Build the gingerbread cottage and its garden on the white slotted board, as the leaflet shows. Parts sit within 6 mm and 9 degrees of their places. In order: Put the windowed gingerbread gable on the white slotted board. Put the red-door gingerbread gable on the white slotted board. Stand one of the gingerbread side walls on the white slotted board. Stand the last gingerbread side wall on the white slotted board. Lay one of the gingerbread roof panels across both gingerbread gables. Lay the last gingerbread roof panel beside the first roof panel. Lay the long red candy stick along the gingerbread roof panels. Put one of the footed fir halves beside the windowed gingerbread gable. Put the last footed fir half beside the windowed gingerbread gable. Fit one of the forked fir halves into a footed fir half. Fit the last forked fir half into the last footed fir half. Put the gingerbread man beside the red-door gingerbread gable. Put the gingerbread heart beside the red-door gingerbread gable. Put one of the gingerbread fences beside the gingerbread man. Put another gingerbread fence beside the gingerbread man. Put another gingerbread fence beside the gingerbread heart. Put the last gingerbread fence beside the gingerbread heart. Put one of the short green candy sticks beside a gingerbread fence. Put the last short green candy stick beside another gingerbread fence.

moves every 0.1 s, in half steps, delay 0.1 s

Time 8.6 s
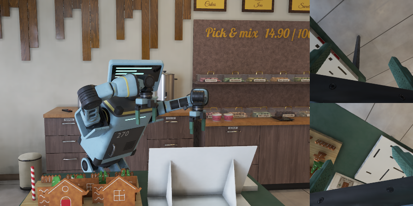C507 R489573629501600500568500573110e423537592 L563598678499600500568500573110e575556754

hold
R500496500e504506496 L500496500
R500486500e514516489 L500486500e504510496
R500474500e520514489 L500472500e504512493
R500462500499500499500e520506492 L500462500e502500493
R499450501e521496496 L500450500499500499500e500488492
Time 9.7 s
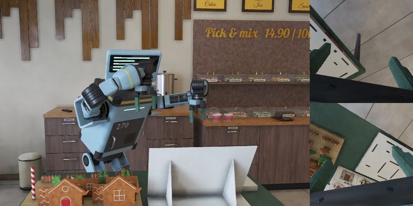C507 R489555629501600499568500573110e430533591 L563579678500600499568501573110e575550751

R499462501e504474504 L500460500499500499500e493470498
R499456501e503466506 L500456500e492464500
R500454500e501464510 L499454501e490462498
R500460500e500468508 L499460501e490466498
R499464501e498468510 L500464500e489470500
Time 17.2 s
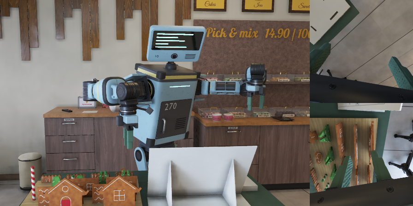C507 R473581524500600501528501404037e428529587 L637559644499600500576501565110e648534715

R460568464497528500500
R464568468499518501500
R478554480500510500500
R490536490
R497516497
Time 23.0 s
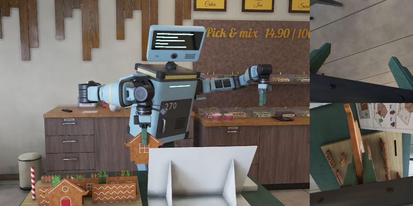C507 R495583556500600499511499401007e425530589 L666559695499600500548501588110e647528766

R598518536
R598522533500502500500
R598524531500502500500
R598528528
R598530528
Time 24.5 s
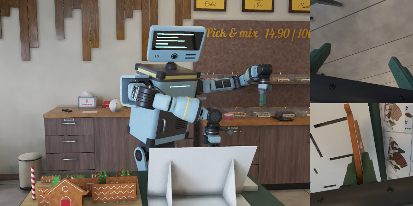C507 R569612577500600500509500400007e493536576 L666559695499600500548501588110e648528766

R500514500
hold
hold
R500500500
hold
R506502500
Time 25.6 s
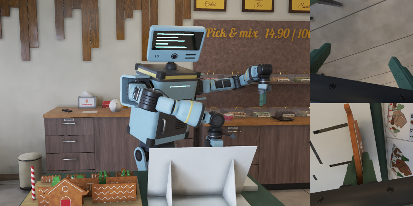C507 R570615577500600500509500400007e495538577 L666559695499600500548501588110e648528766

R500510500
R500510500
R500510500
R500512500
R500512500
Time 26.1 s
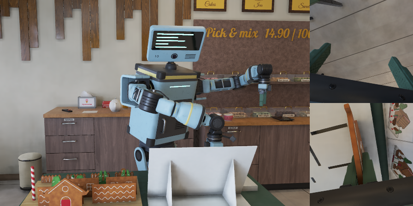C507 R570618578500600500509500400007e496540577 L666559695499600500548501588110e648528766

R500510500500500500507
hold
R500500500
hold
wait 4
R500486500
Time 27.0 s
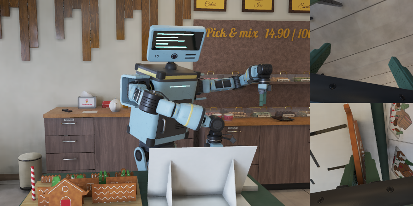C507 R570619578500600500509500400014e496541577 L666559695499600500548501588110e648528766

R500470500
R500444500
R500424500
R499416499
R493422496
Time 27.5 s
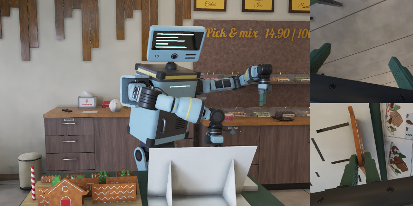C507 R570605578501600500509500400014e493533576 L666559695499600500548501588110e648528766

R472432488
R447442476500500500514
R426450469
R415454463e415476495
R410460461e414480499
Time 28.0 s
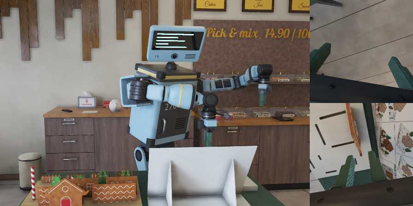C507 R557588572501600499509499400028e477526574 L666559695499600500548501588110e648528766

R408464461e412486504
R406470460501498501500
R405470458
R402476458
R402480458
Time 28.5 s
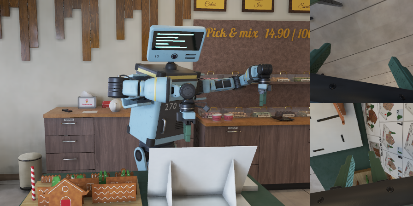C507 R531579560501600500510500400028e452524577 L666559695499600500548501588110e648528766

R405482458
R403486457
R403492457
R401494457500498500500
R402496458
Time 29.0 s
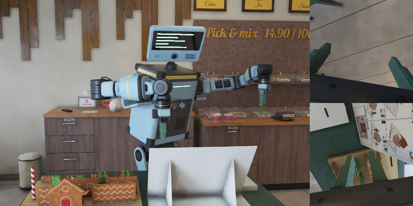C507 R504575548501600500510500401028e433528584 L666559695499600500548501588110e648528766

R403498457
R401502457
R401506457
R403510457
R403512457
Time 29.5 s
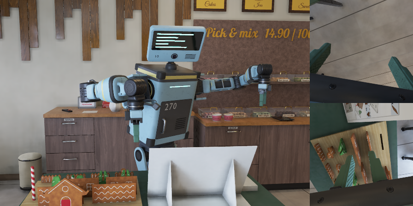C507 R477576536501600500511500401028e421531592 L666559695499600500548501588110e648528766

R402514458500498503500
R403518460
R405522458
R405526458
R408530458
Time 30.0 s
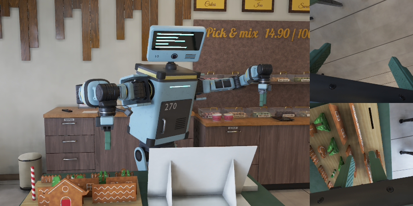C507 R450581524500600500512500401028e418533595 L666559695499600500548501588110e648528766

R409532460
R409538460
R412544460e526496478
R422548464
R434544469497498500500
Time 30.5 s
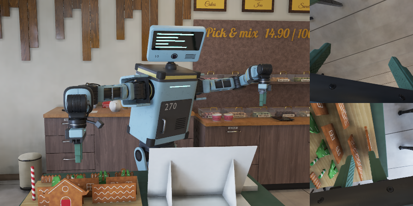C507 R425591513500600500512500401028e424533590 L666559695499600500548501588110e648528766

R459540481
R485530490499500501500
R496516496
hold
R501500499
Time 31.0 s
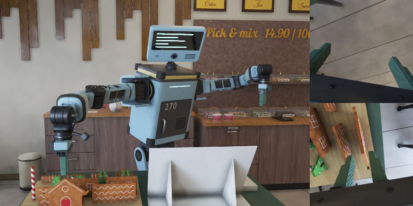C507 R417599510500600500512500401028e430535586 L666559695499600500548501588110e648528766

hold
R501502499
R501508499
R502518496
R502534496
R503548497
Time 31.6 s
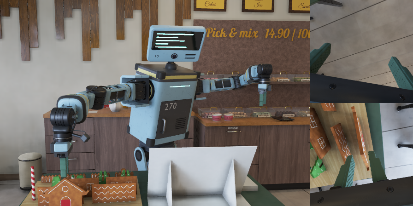C507 R418602509500600500513499401028e432538585 L666559695499600500548501588110e648528766

R500556497
R500556500
R500548500
R500536500e554550481
R500524500e537532490
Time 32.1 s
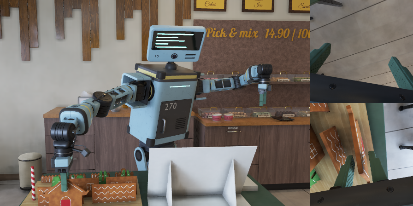C507 R418616509500600500513500401028e442548581 L666559695499600500548501588110e647528766

R500520506500500500500e493504501
R500508503e479492504
R500502503e490494501
Re499500499
R501500499500500500480e500500500
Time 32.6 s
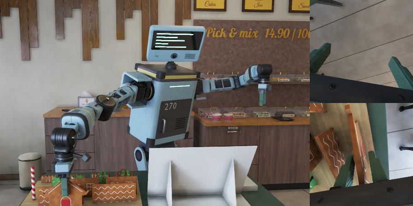C507 R418620510500600499513499401028e441548582 L666559695499600500548501588110e647528766

Re499500499
hold
hold
hold
hold
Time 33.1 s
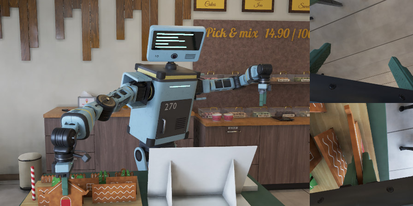C507 R418620510501600500513499401007e440548582 L666559695499600500548501588110e648528766

hold
hold
R499486499
R500472497
R501456499
R503446503
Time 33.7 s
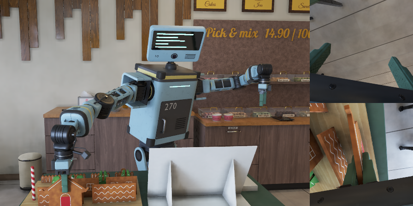C507 R418614509500600500513500401007e437543583 L666559695499600500548501588110e648528766

R514448512501500499500
R526454519
R532458522
R542456529
R558454541
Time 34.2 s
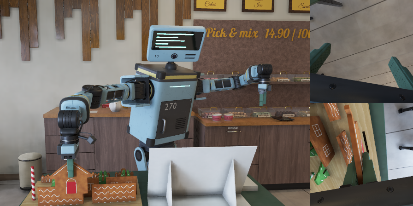C507 R425601514500600500512500401007e422535591 L666559695499600500548501588110e648528766

R572452550
R581456556
R586462559
R588468560
R589472562
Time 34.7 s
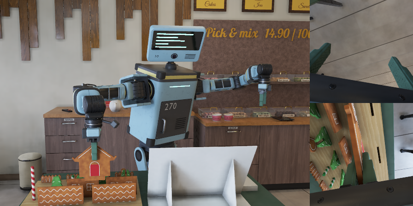C507 R447589529500600499512499401007e413535600 L666559695499600500548501588110e648528766

R590476563
R592482562501500499500
R592486562
R593488563
R593492563503502500500
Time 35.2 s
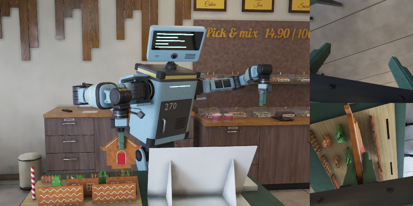C507 R472584547501600499512499401007e413534599 L666559695499600500548501588110e648528766

R592494564
R590498563
R592500562e538486464
R592504562500500500500e545480463
R591504560
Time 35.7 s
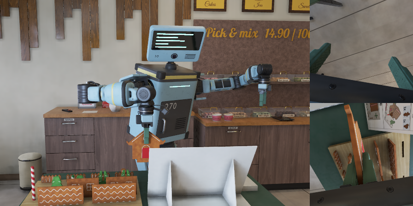C507 R497583564500600499511499401007e423531590 L666559695499600500548501588110e648528766

R590510563
R590512563
R590516563
R589518562e584484464
R589520562e593486467
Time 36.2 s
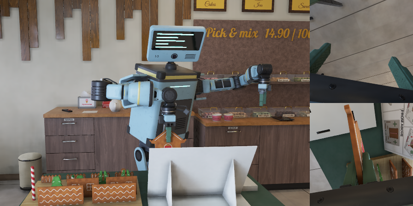C507 R522587582500600499511499401007e444527579 L666559695499600500548501588110e648528766

R589524559500502500500e600492471
R586530559e602502477
R588530557e605504486
R585536560e606510493
R583540559e606514498
